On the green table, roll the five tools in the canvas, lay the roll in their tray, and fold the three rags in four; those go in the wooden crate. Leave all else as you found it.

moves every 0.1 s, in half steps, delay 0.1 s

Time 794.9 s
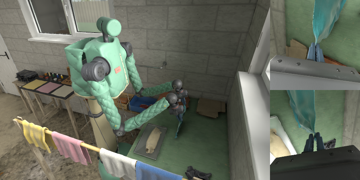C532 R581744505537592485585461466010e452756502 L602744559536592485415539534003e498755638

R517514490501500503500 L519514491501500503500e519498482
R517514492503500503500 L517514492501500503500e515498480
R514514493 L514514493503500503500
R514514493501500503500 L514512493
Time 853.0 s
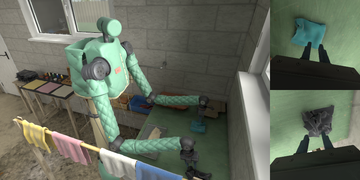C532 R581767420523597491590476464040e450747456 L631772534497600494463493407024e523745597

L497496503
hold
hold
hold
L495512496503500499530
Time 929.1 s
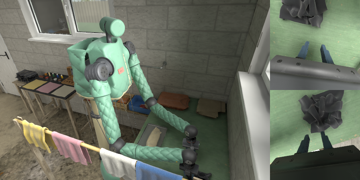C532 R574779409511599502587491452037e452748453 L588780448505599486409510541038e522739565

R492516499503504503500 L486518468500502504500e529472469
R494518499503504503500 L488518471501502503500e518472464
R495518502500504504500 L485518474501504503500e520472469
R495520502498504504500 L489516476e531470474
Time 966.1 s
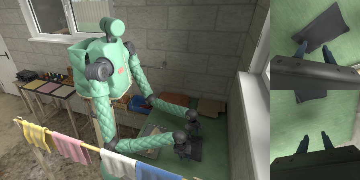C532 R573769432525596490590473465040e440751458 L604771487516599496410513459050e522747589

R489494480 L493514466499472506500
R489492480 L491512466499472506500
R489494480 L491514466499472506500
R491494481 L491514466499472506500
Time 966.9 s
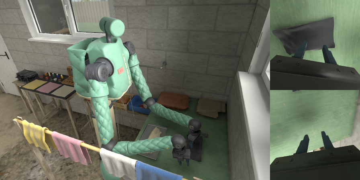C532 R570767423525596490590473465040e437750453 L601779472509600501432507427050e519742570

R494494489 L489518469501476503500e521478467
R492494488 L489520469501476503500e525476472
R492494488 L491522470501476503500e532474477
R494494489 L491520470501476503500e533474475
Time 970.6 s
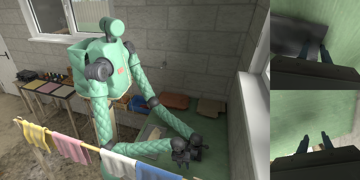C532 R567766417525596490590473465040e435749451 L598798460502600505463506407035e526735562

L501500513502500501492
L501500509503500499492
L499500506501500498492
L498500504500500500492
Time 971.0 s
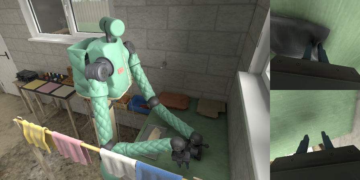C532 R567766417525596490590473465040e435749451 L599798462502600506463506407015e526736564

L497500501500500500494
L497500501500500500494
L497500501498500499495
hold
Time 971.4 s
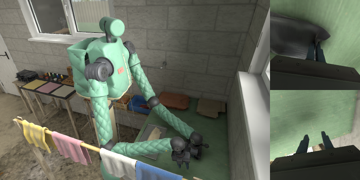C532 R567766417525596490590473465040e435749451 L599798462502600506464507407007e526736564

hold
L498488504
L499476506497500501500
L501468507
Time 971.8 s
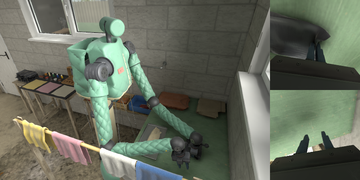C532 R567766417525596490590473465040e435749451 L599797462503600506464506407006e526736565

L502466510497500501500
L503466512497500501500
L504468515497500501500
L504468515494500504500
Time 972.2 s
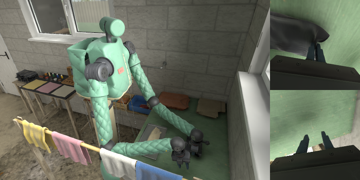C532 R567766417525596490590473465040e435749451 L599791464502600504463504407006e526737567

L504466515489500504500
L505466518488500503500
L507466520488500503500
L507470525487500505500
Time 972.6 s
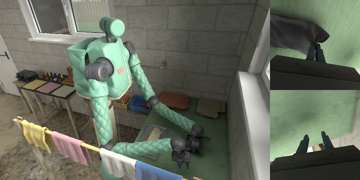C532 R567766417525596490590473465040e435749451 L601784467499600497463497407006e525739571

L506474527487500505500
L508474527487500505500
L510474528487500505500
L511478531487500505500
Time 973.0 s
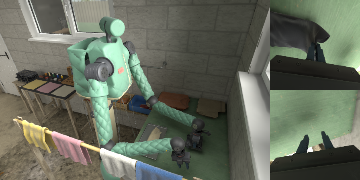C532 R567766417525596490590473465040e435749451 L603779472496599488463487408006e524742576

L511480535487500505500
L511484535487500505500
L513488536486500507500
L513492536486500507500
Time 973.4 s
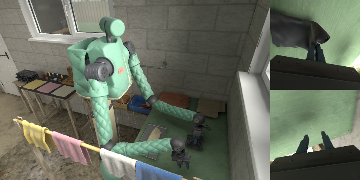C532 R567766417525596490590473465040e435749451 L605776478492598480464478409006e524744580

L513496536485500504500
L512500538485500504500
L512502538485500504500
L512500538487500505500
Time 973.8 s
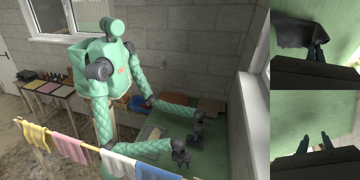C532 R567766417525596490590473465040e435749451 L608776485488595470465468412006e522746586

L511502535487500505500
L513506536487500505500
L513512536485500504500
L512516533487500505500
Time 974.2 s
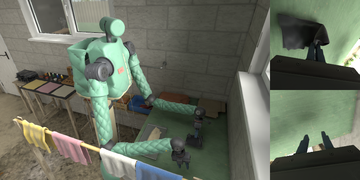C532 R567766417525596490590473465040e435749451 L611777493484590460466457416006e520748592

L510520533486500507500
L509522530487500505500
L509522525485500504500
L507520520488500503500
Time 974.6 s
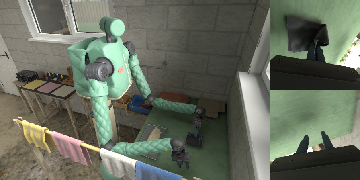C532 R567766417525596490590473465040e435749451 L613781498481586453468449420006e519749595

L505518518489500504500
L504516517490500502500
L504516517489500504500
L502518516489500504500
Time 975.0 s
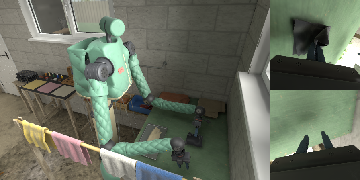C532 R567766417525596490590473465040e435749451 L615786502479581445470441425006e518750598

L503518514491498505500
L502516510492500503500
L503514508490500502500
L501516507490500502500
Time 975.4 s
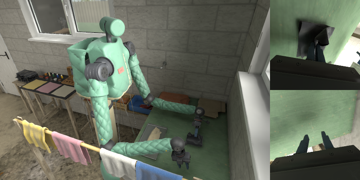C532 R567766417525596490590473465040e435749451 L615790504477577441472436428006e517750599

L498514506492500503500
L498506504495500502500
L499500502
hold
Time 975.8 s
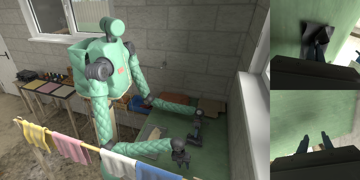C532 R567766417525596490590473465040e435749451 L616793505475573437473432432006e517751599

hold
L501498507497500501500
L502498510495500502500
L503498512492500503500
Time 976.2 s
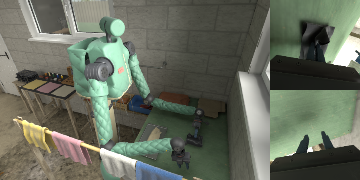C532 R567766417525596490590473465040e435749451 L616793505475573436473432432006e517751599

L502498510492500503500
hold
L498498504
hold
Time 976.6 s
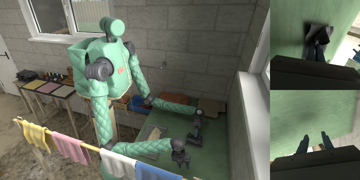C532 R567766417525596490590473465040e435749451 L616793506474570433474428435006e517751599

hold
L499498502498500499520
hold
hold
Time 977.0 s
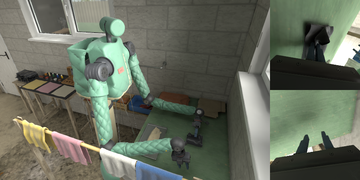C532 R567766417525596490590473465040e435749451 L616794506474569433474428436025e517751599

hold
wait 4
L498496504
L501496507503500499500
L502494512
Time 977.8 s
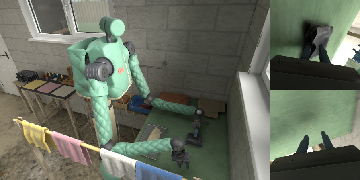C532 R567766417525596490590473465040e435749451 L616793507474569433474428436025e517751599

L504490515503500499500
L505488519503500499500
L507484520503500499500
L506484522503500499500
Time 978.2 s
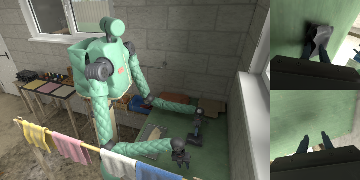C532 R567766417525596490590473465040e435749451 L617792509474571434474430434026e517751601

L505482519505500498500
L505480519508500497500
L505476518508500497500
L505474518508500497500
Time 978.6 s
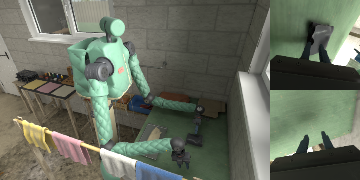C532 R567766417525596490590473465040e435749451 L619789513476574438473433431026e519751604

L504472515509500495500
L502470510511500496500
L500470504516500494500
L496466498523500492500
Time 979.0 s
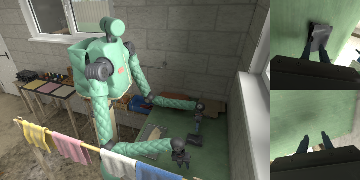C532 R567766417525596490590473465040e435749451 L620783516478579443471439426026e520750606

L491466490526500490500
L490466483526500490500
L488470477526500490500
L489472476528502490500
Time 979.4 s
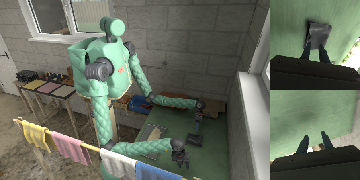C532 R567766417525596490590473465040e435749451 L619777513484590459467456416026e524749605

L486478472526502490500
L485484470524500491500
L482486462524500491500
L480488456524500491500
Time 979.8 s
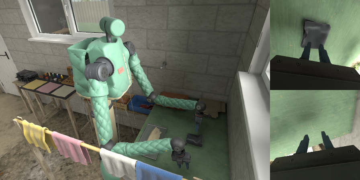C532 R567766417525596490590473465040e435749451 L616773506491597476464475410026e528746600

L476490448524500491500
L477492451521500492500
L486494468516500494500
L493496491
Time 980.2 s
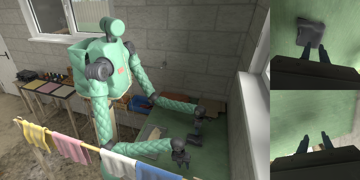C532 R567766417525596490590473465040e435749451 L611772496497600492463492407026e530744592

L499496502500500500500
hold
L498500504500500500528
L496518498503500499500
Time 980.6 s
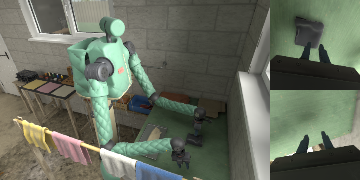C532 R567766418525596490590473465040e435749451 L611772495498600494463493407026e530743592

L495536491506500496500
L493544491508500497500
L493542491508500497500
L493538495508500497500
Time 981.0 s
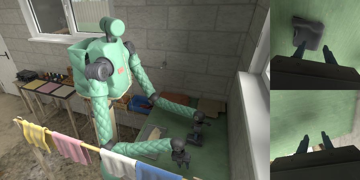C532 R567766417525596490590473465040e435749451 L611779494499600498463497407054e530743591

L495534496509500495500
L496532498
L496528498503500499500
L496526498
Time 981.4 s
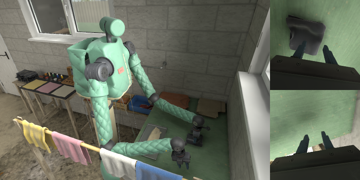C532 R567766417525596490590473465040e435749451 L610788492502600503463504407054e529743589

L496524498
L497524501501500498500
L497522501
L497520501503500499500
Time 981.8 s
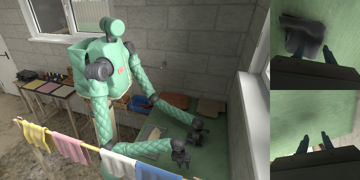C532 R567766417525596490590473465040e435749451 L610793492502600504463504407054e529743588

L497518501
L500514500
L499512502
hold
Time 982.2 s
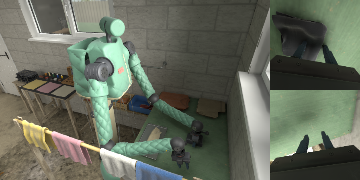C532 R567766417525596490590473465040e435749451 L609797491502600505463506407054e528743587

L498500504
hold
hold
L501500509500500500493
L502500512
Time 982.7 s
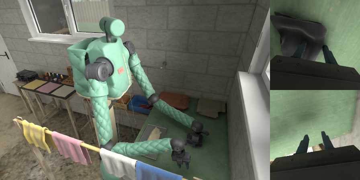C532 R567766417525596490590473465040e435749451 L609798491502600505463506407054e528743587

L504498517
L504498517500500500493
L504498517
L503498514500500500493
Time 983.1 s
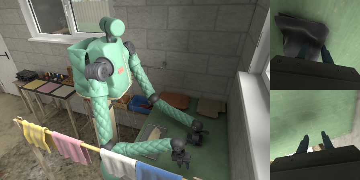C532 R567766417525596490590473465040e435749451 L610798494502600505463506407039e528744589

L503498514
L503498512500500500493
L502498510
L500498504500500500493
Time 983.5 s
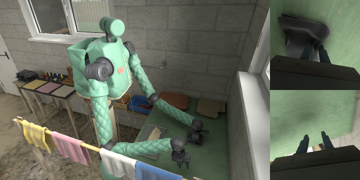C532 R567766417525596490590473465040e435749451 L611798496502600506463506407026e529744591

hold
L499498502500500500493
hold
L499500502500500500494
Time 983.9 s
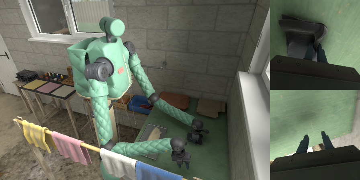C532 R567766417525596490590473465040e435749451 L611798496502600506463506407013e529744591

hold
L500500504498500499497
hold
hold
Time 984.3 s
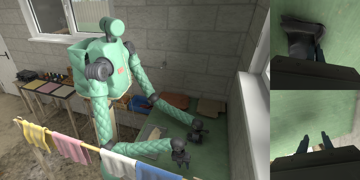C532 R567766417525596490590473465040e435749451 L611797496502600505464506407005e529744591

L499502502
L499502502500500500497
L499498502
L498494504
L500488504
R498494504 L500486504
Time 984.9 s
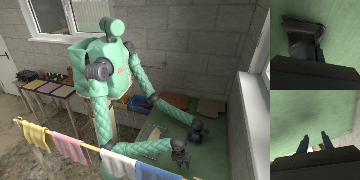C532 R567766417525596490590473465040e435749451 L611797496502600505464506407004e529744591

L500482504
R499492506 L499482506
L501480509
R499494506 L501480509
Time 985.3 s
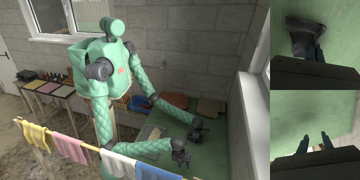C532 R568765418525596490590473465040e435749451 L612793497502600505464506407004e529744592

R500494504 L501478507
R501492507 L501478507
R501492507 L502476510498500499500
R502492510 L502476510
